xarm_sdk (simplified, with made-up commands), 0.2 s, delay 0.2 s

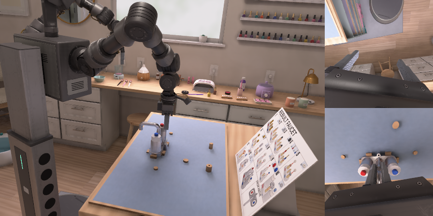R 183 -600 131, 0 0 -100, -85 -52 0, 13. L 457 -21 299, 0 0 -100, 0 100 0, 110. Base. Camera -699 -1145 619, 78 51 -36, 56 -82 6
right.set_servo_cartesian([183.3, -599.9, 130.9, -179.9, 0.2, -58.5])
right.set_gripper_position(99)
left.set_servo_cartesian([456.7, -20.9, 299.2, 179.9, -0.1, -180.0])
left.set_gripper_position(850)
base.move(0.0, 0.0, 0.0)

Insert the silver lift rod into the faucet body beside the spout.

right.set_servo_cartesian([185.0, -604.2, 123.2, -179.9, 0.1, -58.5])
right.set_gripper_position(0)
left.set_servo_cartesian([456.5, -20.0, 299.3, 180.0, 0.0, -180.0])
base.move(-0.1, 0.0, 0.0)
